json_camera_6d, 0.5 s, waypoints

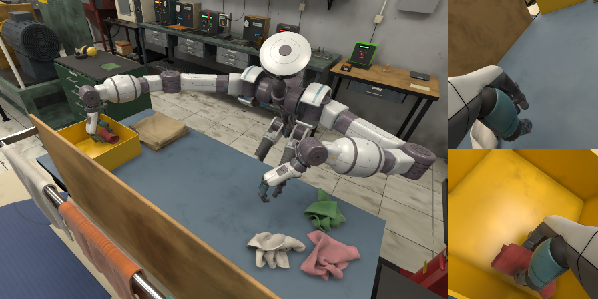R -664 -77 1332, 29 43 85, -54 81 -23, 25, tips 21 35 154, 30 80 155, 6 81 154. L 191 186 957, -5 79 61, 95 -15 27, 20, tips 21 -38 153, 30 -78 154, 6 -79 154. Base. Camera 825, 5 -79 -61
{"right": {"position": [-0.664, -0.077, 1.332], "rotation": [0.791, 0.395, -0.467, -0.539, 0.811, -0.227], "gripper": 0.025, "thumb": [0.021, 0.035, 0.154], "index": [0.030, 0.080, 0.155], "middle": [0.006, 0.081, 0.154]}, "left": {"position": [0.191, 0.186, 0.957], "rotation": [-0.311, -0.596, 0.741, 0.949, -0.155, 0.274], "gripper": 0.020, "thumb": [0.021, -0.038, 0.153], "index": [0.030, -0.078, 0.154], "middle": [0.006, -0.079, 0.154]}, "base": [0.000, 0.000, 0.000]}

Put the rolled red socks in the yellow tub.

{"right": {"position": [-0.664, -0.077, 1.331], "rotation": [0.790, 0.402, -0.463, -0.527, 0.831, -0.179], "gripper": 0.023, "thumb": [0.021, 0.037, 0.153], "index": [0.030, 0.078, 0.154], "middle": [0.006, 0.081, 0.154]}, "left": {"position": [0.191, 0.185, 0.957], "rotation": [-0.309, -0.596, 0.741, 0.950, -0.152, 0.274], "gripper": 0.020, "thumb": [0.021, -0.038, 0.153], "index": [0.030, -0.078, 0.154], "middle": [0.006, -0.078, 0.154]}, "base": [0.000, 0.000, 0.000]}
